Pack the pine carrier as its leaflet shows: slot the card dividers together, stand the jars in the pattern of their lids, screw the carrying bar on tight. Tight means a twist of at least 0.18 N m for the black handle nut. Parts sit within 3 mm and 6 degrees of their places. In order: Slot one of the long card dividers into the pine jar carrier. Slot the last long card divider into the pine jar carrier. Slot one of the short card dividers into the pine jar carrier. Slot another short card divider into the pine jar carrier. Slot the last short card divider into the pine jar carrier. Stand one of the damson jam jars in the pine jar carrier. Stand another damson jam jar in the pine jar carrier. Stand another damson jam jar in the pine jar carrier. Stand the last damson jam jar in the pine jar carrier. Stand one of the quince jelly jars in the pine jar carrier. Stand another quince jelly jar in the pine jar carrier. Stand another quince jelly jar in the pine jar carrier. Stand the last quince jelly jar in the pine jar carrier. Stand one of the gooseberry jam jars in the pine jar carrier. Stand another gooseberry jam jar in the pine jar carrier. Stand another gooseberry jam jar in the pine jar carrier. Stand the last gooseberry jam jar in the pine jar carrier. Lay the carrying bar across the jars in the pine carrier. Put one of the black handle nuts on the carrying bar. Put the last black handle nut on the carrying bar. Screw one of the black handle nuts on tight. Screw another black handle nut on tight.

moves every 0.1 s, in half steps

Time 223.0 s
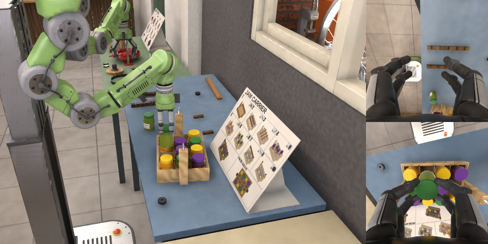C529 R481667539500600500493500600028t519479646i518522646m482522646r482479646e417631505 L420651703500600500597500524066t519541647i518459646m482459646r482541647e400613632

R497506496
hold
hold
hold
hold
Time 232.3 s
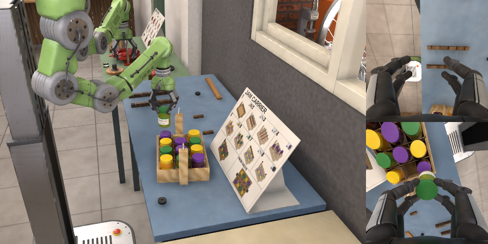C529 R479664574500600501401500515026t519479645i518521646m482521645r482479645e429624519 L420651703500600500597500524066t519541647i518459646m482459646r482541647e400613632

R554490455498466499500
R550494476498472499500
R540498495498482499500e524486514
R530504506499490497500e522492515
R521516508e513502511
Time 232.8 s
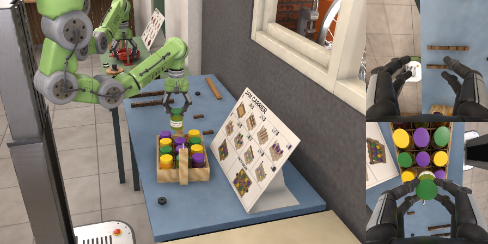C529 R491664568500600500400500493026t519479645i518521646m482521645r482479645e434620520 L420651703500600500597500524066t519541647i518459646m482459646r482541647e400612632

R512526504
R504518500
hold
hold
hold
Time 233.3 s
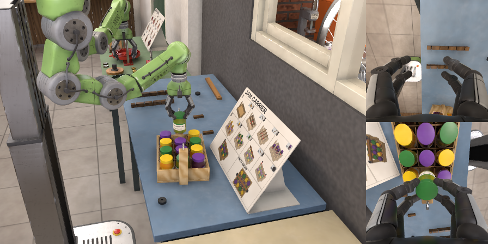C529 R493668569500600500400500493026t519479645i518521646m482521645r482479645e435622521 L420651703500600500597500524066t519541647i518459646m482459646r482541647e400613632

R498508499
R498520499
R498536499
R499546497
R497550496
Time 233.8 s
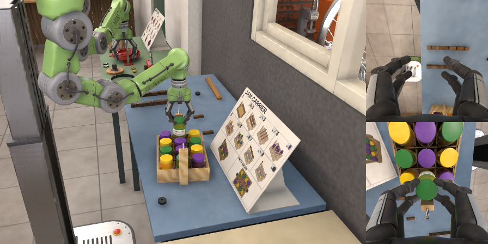C529 R493675570500600500400500493026t519479645i518521646m482521645r482479645e435626521 L420651703500600500597500524066t519541647i518459646m482459646r482541647e400613632

R499548497
R499544497
R497540496
R496532498
R498524499
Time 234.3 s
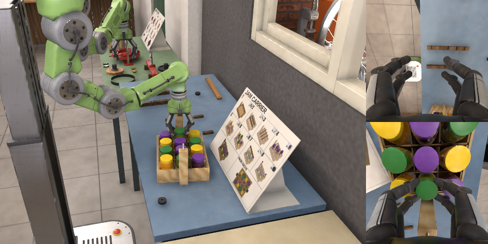C529 R493688569500600500400500493026t519479645i518521646m482521645r482479645e434630520 L420651703500600500597500524066t519541647i518459646m482459646r482541647e400613632

R499516497
R499508497
R499502497
hold
hold
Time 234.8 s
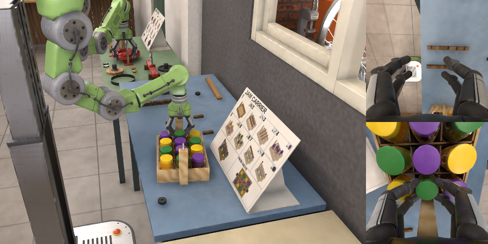C529 R493690569500600500400500493026t519479645i518521646m482521645r482479645e434631520 L420651703500600500597500524066t519541647i518459646m482459646r482541647e400613632

Rt500509497i500486496m500487496r500514496 L503480495i500501501m500501501
Rt500501500i500499500m500499500r500501500 L508464493t500493499i500510500m500510500r500490499
Rt500499500i500501500m500501500r500499500 L519470489t500498500i500502501m500502501r500498500
Rt500499500i500501500m500501500r500499500 L530490484t500495499i500507499m500506499r500494499
Rt500498500i500502500m500502500r500499500 L550514476t499500500i500499500m500499500r500501500
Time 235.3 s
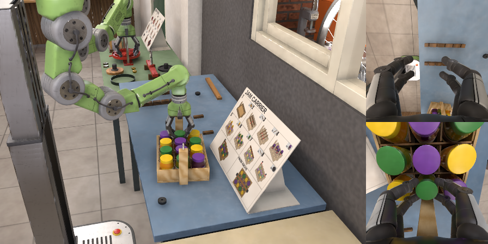C529 R493690569500600500400500493030t519476646i518523646m482523646r482476646e434631520 L425647700500600500597500524055t519536646i518465646m482465646r482536646e401609632

R499496497t500498500i500502500m500503500r500498500 L569534469500502500500m500499500e522520487
R499476497t499490500i500511500m500510500r500491500 L578546465t500501500e523520485
R500452496t499484500i500518500m500518500r500483500 L580550464501504498500e525526486
R502440487r500484500 L581554462e524534487
R504438473i500509500m500509500r500490500 L581558462501502498500
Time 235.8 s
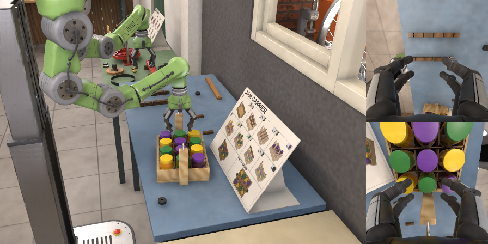C529 R494680568501600500400501493063t518461646i518540646m482539646r482461646e434629520 L447661691499600500598501522057t518537646i518463647m482463647r482537646e407616628

R516440450r500497500 L581560462501502498500
R525446427 L582560465501502498500
R530452412 L583558463501502498500
R533456402 L583558463501504498500
R533460398 L580558464
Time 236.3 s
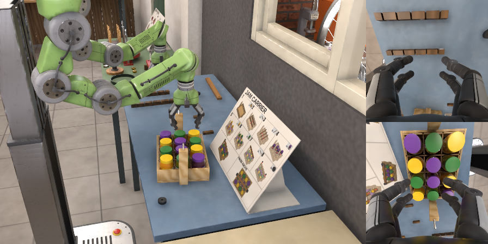C529 R501667547501600501400501493065t518459646i518541646m482540646r482459646e433623514 L469678682498600500598502519058t518537646i518463647m482463647r482537646e416624627

R532464395 L580558464502502496500
R530468394 L579558466502502496500
R528472393 L574554468
R525478392 L560542474501502498500
R519482389 L543530481
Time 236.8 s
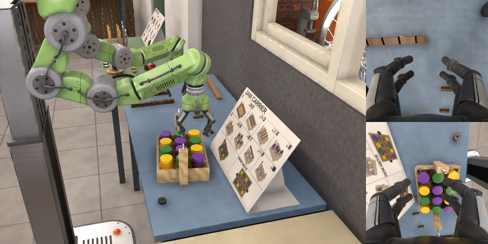C529 R508659519500600501400500493065t518459646i518541646m482540646r482459646e434617508 L489692674498600500598502518058t518537646i518463647m482463647r482537646e427626627

R511486387 L521516488
R505490386 L504504496500500496500
R498492387e509502478 Le497500501
R491492388e509504478
R484492387e504498478
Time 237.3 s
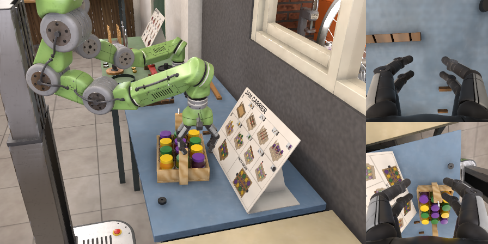C529 R508657489500600501400501493065t518459646i518541646m482540646r482459646e435616501 L490693673500600500598500518058t518537646i518463647m482463647r482537646e428626627

R480492387e503496475 Le502504501
R476492390e503496475
R471490392e503494475
R468488393e507494472
R466490394e508494470 L498498499
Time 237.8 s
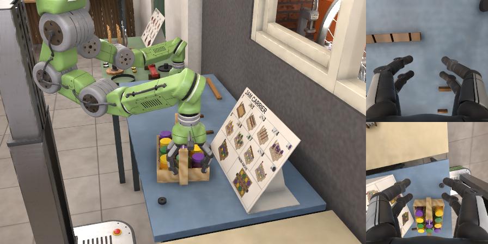C529 R501654460501600501400501493065t518459646i518541646m482540646r482459646e435614494 L490693673500600500598500518058t518537646i518463647m482463647r482537646e428627627

R466490394e511492465
R466488394
R467488396
R467488401
R473492420
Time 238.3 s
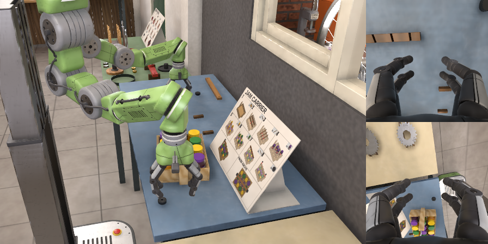C529 R492652433501600501400501493065t518459646i518541646m482540646r482459646e437611484 L490693673500600500598500518058t518537646i518463647m482463647r482537646e428627627

R479494443497500501500
R487494471
R495496493
hold
hold
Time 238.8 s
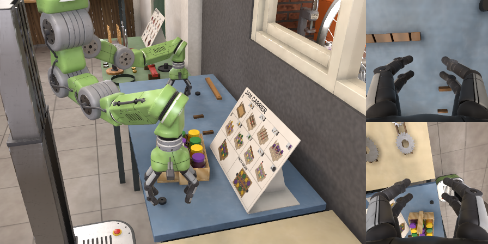C529 R490651427500600500400500493065t518459646i518541646m482540646r482459646e438609480 L490693673500600500598500518058t518537646i518463647m482463647r482537646e428627627

hold
hold
hold
R497500501 L497498501
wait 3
B502502500
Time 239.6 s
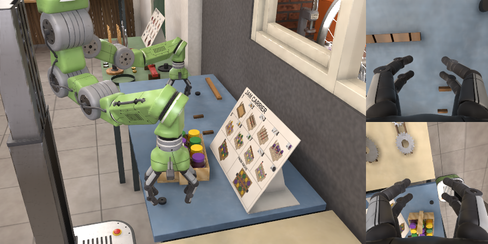C529 R490651427500600500400500493065t518459646i518541646m482540646r482459646e438610480 L490693673500600500598500518058t518537646i518463647m482463647r482537646e428627627

B508508500
B517516500
B527524500
B535531499
B541536499
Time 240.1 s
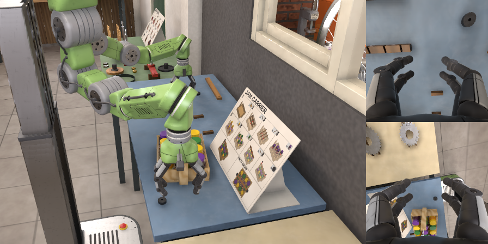C529 R497651439500600500400500493065t518459646i518541646m482540646r482459646e446609493 L498692684501600500598499518058t518537646i518463647m482463647r482537646e436626640

B546540499
B548543500
B548543500
B546541499
B543538499
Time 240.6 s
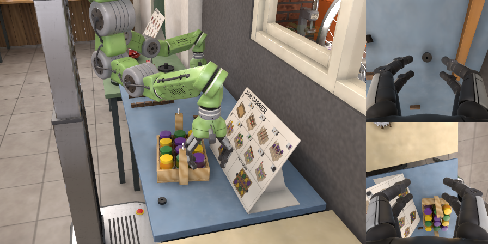C529 R517651467500600500400500493065t518459646i518541646m482540646r482459646e465609520 L518693713500600500598500517058t518537646i518463647m482463647r482537646e455627667

B538534499
B531528500
B523521500
B514512500
hold
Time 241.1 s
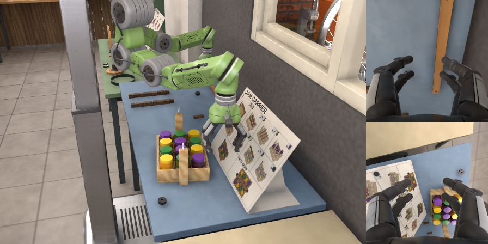C529 R528651485500600499400500493065t518459646i518541646m482540646r482459646e476609537 L530694730500600499599500517058t518537646i518463647m482463647r482537646e466627684

hold
hold
hold
R504498506
hold
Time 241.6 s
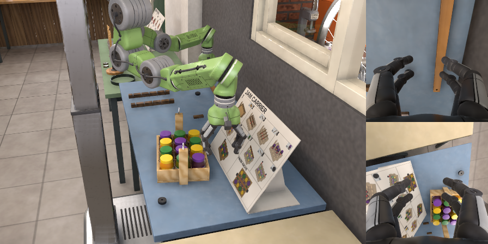C529 R528651483500600500400500493065t518459646i518541646m482540646r482459646e476609537 L529693728500600500599500517058t518537646i518463647m482463647r482537646e467627684

hold
hold
hold
hold
L520502501
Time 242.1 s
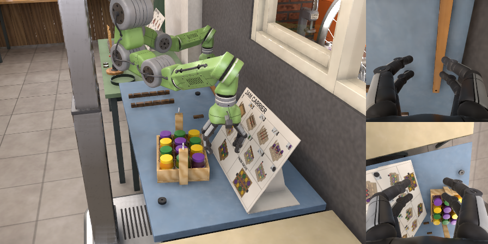C529 R528651484500600500400500493065t518459646i518541646m482540646r482459646e476609537 L529693729500600500599500517058t518537646i518463647m482463647r482537646e466627684

L542508505
L543514508
L530518506
L517524502
L504526500
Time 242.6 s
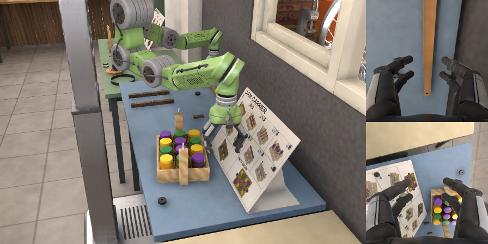C529 R528651484500600500400500493065t518459646i518541646m482540646r482459646e476609537 L538697730500600500599500517058t518537646i518463647m482463647r482537646e475623687

L498516499
L497504501
hold
hold
hold
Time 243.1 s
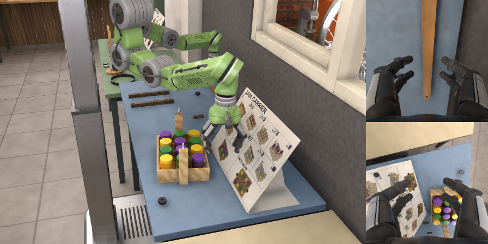C529 R528651484500600500400500493065t518459646i518541646m482540646r482459646e476609537 L538700730500600500599500517058t518537646i518463647m482463647r482537646e475623688

hold
L500514500t500495500i500506500m500506500r500494500
L500528500500498500500t500489500i500511500m500511500r500489500
L500532500t500488500i500512500m500512500r500488500
L499528502t500489500i500512500m500513500r500488500
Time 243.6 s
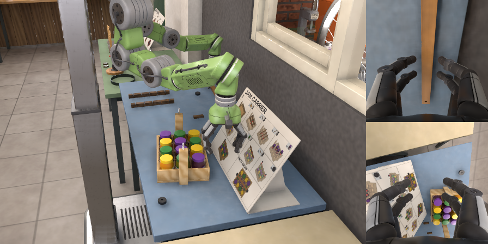C529 R528651484500600500400500493065t518459646i518541646m482540646r482459646e476609537 L539705730500600500598500518039t518527646i518472647m482472647r482528647e477623689

L499518502t500489500i500512500m500513500r500488500
L497508501t500497500i500505499m500505499r500495499
Lt500489496i500517494m500517493r500483494
Lt500480491i500529486m500530485r500471486
Lt500473487i500536480m500537480r500463480
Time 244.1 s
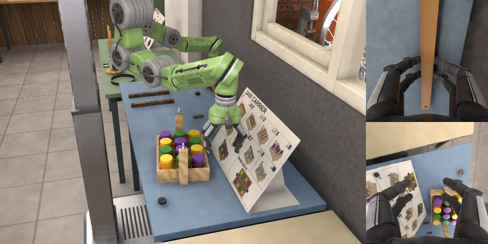C529 R528651484500600500400500493065t518459646i518541646m482540646r482459646e476609537 L539708730500600500598500518020t518518646i518483645m482483645r482518646e477623689

Lr500464480
L498492499
L498486499
L498476499
L496470500
L497470501
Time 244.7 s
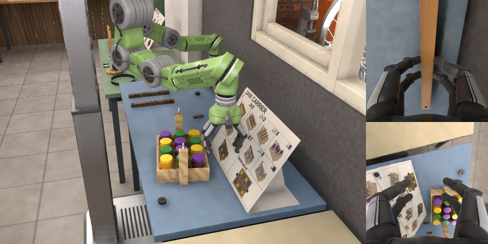C529 R528651484500600500400500493065t518459646i518541646m482540646r482459646e476609537 L539703730500600500598500518019t518518646i518483645m482483645r482518646e476623688

L498474499
L498484499
hold
hold
hold
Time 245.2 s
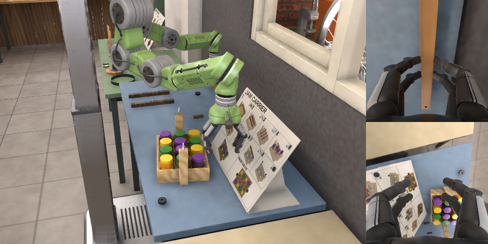C529 R528651484500600500400500493065t518459646i518541646m482540646r482459646e476609537 L539700730500600500598500518019t518518646i518483645m482483645r482518646e476623688

L498476495
L497454488
L494452471
L492462449499502502500
L490470424499504502500
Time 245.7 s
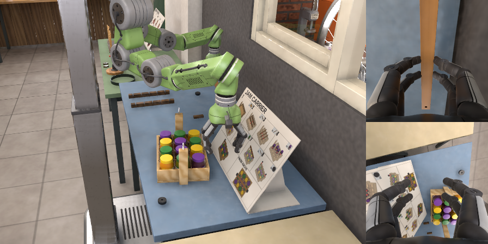C529 R528651484500600500400500493065t518459646i518541646m482540646r482459646e476609537 L538690722500600500599500517019t518518646i518483645m482483645r482518646e472624683

L491476404500504500500
L489482395499504502500
L488486392499506502500
L487488389
L487490389497504501500
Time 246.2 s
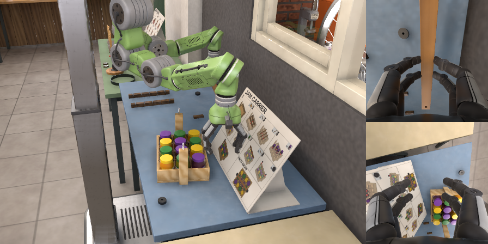C529 R528651483500600500400500493065t518459646i518541646m482540646r482459646e476609537 L535686693500600501599500513019t518518646i518483645m482483645r482518646e463630669

L487490389497504501500
L487492389499506502500
L489492390
L488492392497504501500
L488490392497506501500
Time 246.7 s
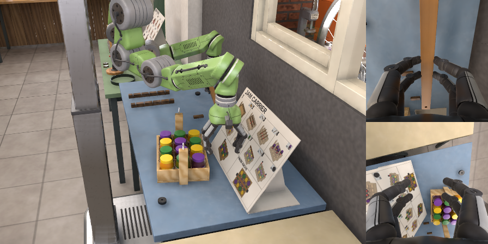C529 R528651483500600500400500493065t518459646i518541646m482540646r482459646e476609537 L532684664500600501600500509019t518518646i518483645m482483645r482518646e457632659

L488492398
L489492417
L492494443498502499500
L494496471
hold
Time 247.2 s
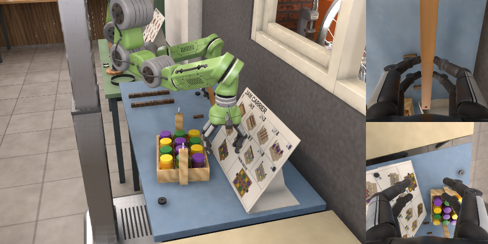C529 R528651483500600500400500493065t518459646i518541646m482540646r482459646e476609537 L530682647500600501600500507019t518518646i518483645m482483645r482518646e455632654

hold
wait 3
L499498502
hold
hold
Lt500475487m500535482
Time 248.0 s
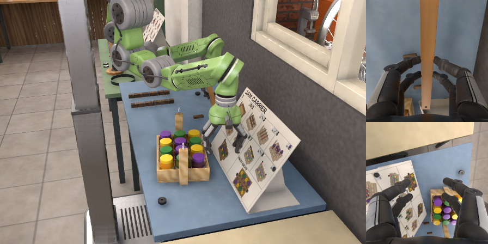C529 R528651483500600500400500493065t518459646i518541646m482540646r482459646e476609537 L531682648500600500600500507019t518518645i518483645m482483645r482518645e455632654

hold
B499500500
B492497500
B478493500
B463488500
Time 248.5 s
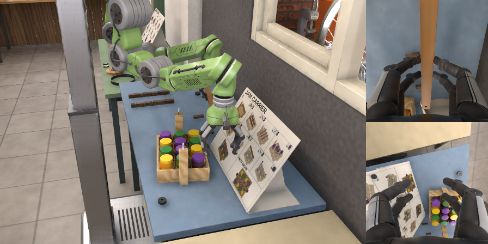C529 R524652481499600499400499493065t518459646i518541646m482540646r482459646e472609535 L527683645499600500600501507019t519518645i518482645m482482646r482518645e451632652

L487492494 B453485500
B450483500
B453485500
B462488500
B476492500
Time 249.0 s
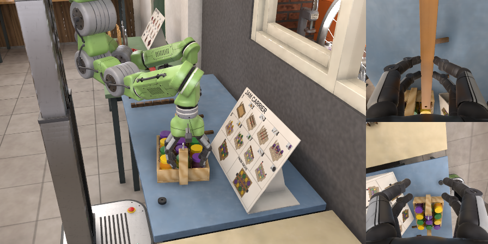C529 R499651466501600501400501493065t518459646i518541646m482540646r482459646e451609521 L502681630501600501600499507019t519518645i518482645m482482646r482518645e430632639

hold
hold
hold
hold
hold
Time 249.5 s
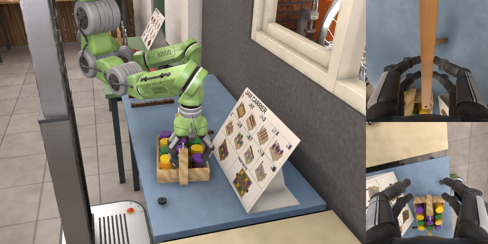C529 R502651467500600500400500493065t518459646i518541646m482540646r482459646e449609520 L505683631499600500600501507019t519518645i518482645m482482646r482518645e428632637

hold
hold
hold
hold
hold
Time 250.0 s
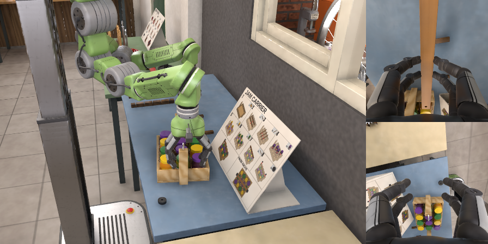C529 R501651466500600500400500493065t518459646i518541646m482540646r482459646e449609520 L504682631500600500600500507019t519518645i518482645m482482646r482518645e428632637

L499488475
L498472445
L499460420
L500456404
L503454399
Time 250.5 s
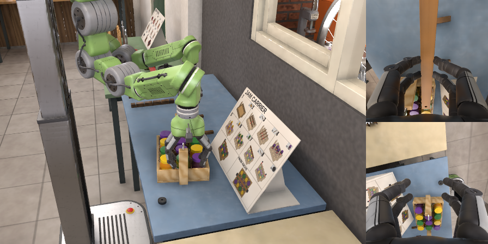C529 R501651466500600500400500493065t518459646i518541646m482540646r482459646e449609520 L504674612500600501600500507019t519518645i518482645m482482646r482518645e431629632

L505454400
L502454401
L498454399
L492458398
L486460397
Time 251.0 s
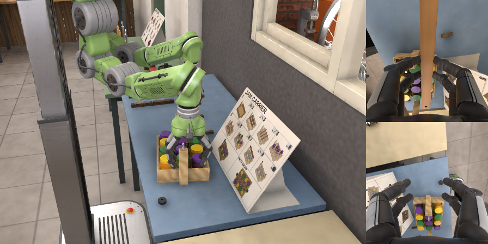C529 R501651466500600500400500493065t518459646i518541646m482540646r482459646e449609520 L504663584500600501600500507019t519518645i518482645m482482646r482518645e438622621

L480466395
L476472395
L473478396498500499500
L471482401
L474490416
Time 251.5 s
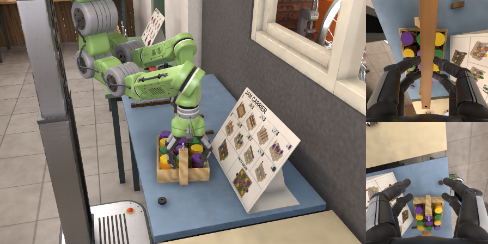C529 R501651466500600500400500493065t518459646i518541646m482540646r482459646e449609520 L497657556500600501600500507019t519518645i518482645m482482646r482518645e442616606

L480500437
L485514462
L492524480
L496518494
hold
